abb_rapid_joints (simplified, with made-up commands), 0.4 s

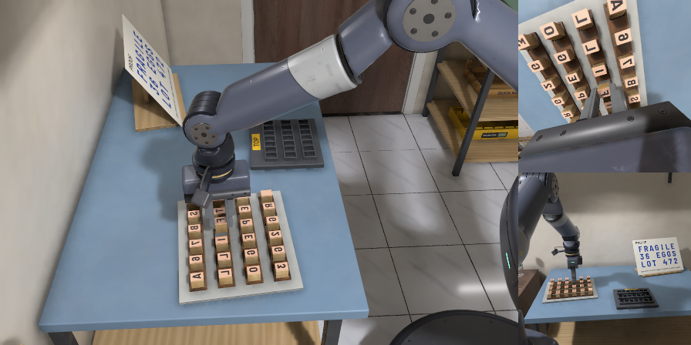R joints -9 68 52 0 60 74, 654 94 48, -1 0 -100, 91 42 -1, 21. Torso joints 549. Camera 406 643 698, 22 -71 -67, -96 -29 -1
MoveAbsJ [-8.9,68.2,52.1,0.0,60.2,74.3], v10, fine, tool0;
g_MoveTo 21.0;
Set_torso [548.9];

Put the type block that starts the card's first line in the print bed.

MoveAbsJ [-6.3,65.2,53.1,-0.1,62.2,71.9], v100, fine, tool0;
g_MoveTo 11.1;
